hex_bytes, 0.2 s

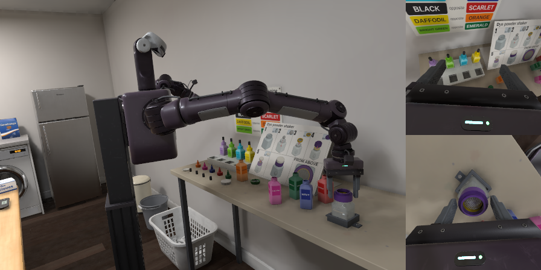R 435 411 880, 0 100 0, -98 0 18, 68. L 20 145 1564, 79 61 12, 22 -9 -97, 110. Base. Camera 509, -2 18 98, 100 9 0

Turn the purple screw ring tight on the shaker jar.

7FF7F88027FE8012BA626800800800800800800000800800800
